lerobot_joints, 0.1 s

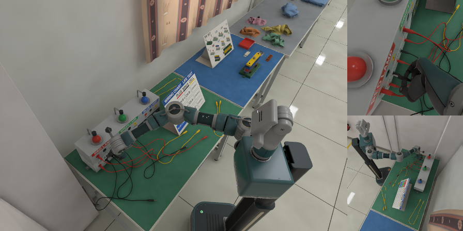R joints 86 20 -108 53 -101 71 0, 739 -161 124, 63 18 -75, -50 -65 -57, 1, tips 19 34 106, 19 56 108, 7 45 63, -10 43 56, -22 42 51. Torso joints 749. Base. Camera 403 467 1249, 0 -65 -76, -100 -5 5
{"j1.pos": 86.3, "j2.pos": 19.7, "j3.pos": -108.1, "j4.pos": 52.9, "j5.pos": -100.8, "j6.pos": 71.0, "j7.pos": -0.1, "grip.pos": 1, "thumb_x.pos": 18.6, "thumb_y.pos": 34.5, "thumb_z.pos": 106.1, "index_x.pos": 18.7, "index_y.pos": 56.3, "index_z.pos": 107.6, "middle_x.pos": 6.8, "middle_y.pos": 44.8, "middle_z.pos": 63.0, "ring_x.pos": -10.4, "ring_y.pos": 43.0, "ring_z.pos": 55.9, "little_x.pos": -22.0, "little_y.pos": 41.6, "little_z.pos": 50.5, "t1.pos": 748.6, "forward.pos": 0.0, "left.pos": 0.0, "turn_left.pos": 0.0}

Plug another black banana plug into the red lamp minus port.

{"j1.pos": 86.3, "j2.pos": 19.6, "j3.pos": -108.6, "j4.pos": 52.4, "j5.pos": -102.1, "j6.pos": 69.9, "j7.pos": -0.2, "grip.pos": 0, "thumb_x.pos": 19.6, "thumb_y.pos": 38.2, "thumb_z.pos": 104.8, "index_x.pos": 19.4, "index_y.pos": 52.3, "index_z.pos": 105.6, "middle_x.pos": 6.8, "middle_y.pos": 44.3, "middle_z.pos": 63.3, "ring_x.pos": -10.8, "ring_y.pos": 42.5, "ring_z.pos": 55.6, "little_x.pos": -21.6, "little_y.pos": 41.6, "little_z.pos": 50.5, "t1.pos": 748.6, "forward.pos": 0.1, "left.pos": 0.0, "turn_left.pos": 0.0}
